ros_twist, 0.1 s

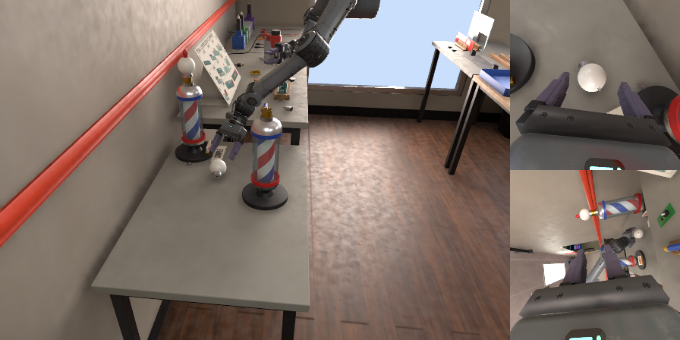R 362 62 329, 59 81 0, 0 0 -100, 34. L 505 541 83, 37 61 -70, 85 -52 0, 90. Base. Camera 252 1806 822, 8 -84 -54, -100 -10 0

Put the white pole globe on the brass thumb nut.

right_twist: {linear: {x: 0.000, y: 0.000, z: 0.000}, angular: {x: 0.00, y: 0.00, z: 0.00}}
right_gripper: {position: 0.034}
left_twist: {linear: {x: -0.018, y: 0.016, z: -0.026}, angular: {x: 0.01, y: 0.00, z: -0.26}}
left_gripper: {position: 0.090}
cmd_vel: {linear: {x: 0.000, y: 0.000}, angular: {z: 0.00}}
